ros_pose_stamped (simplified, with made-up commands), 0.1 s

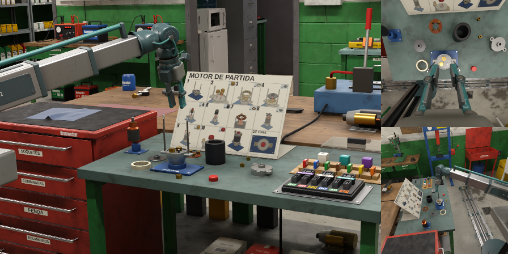R 409 679 1102, 0 27 -96, 100 -1 0, 26. Base. Camera 1421 -1046 1480, -48 85 -22, 88 48 -3
pose: {position: {x: 0.4091, y: 0.6790, z: 1.1015}, orientation: {x: -0.703, y: -0.698, z: -0.096, w: 0.097}}
gripper: {position: 0.0258}
base: {forward: 0.0000, left: 0.0000, turn_left: 0.000}

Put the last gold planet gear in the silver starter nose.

pose: {position: {x: 0.4249, y: 0.6500, z: 1.0945}, orientation: {x: -0.741, y: -0.667, z: -0.051, w: 0.055}}
gripper: {position: 0.0342}
base: {forward: -0.0002, left: 0.0000, turn_left: 0.000}
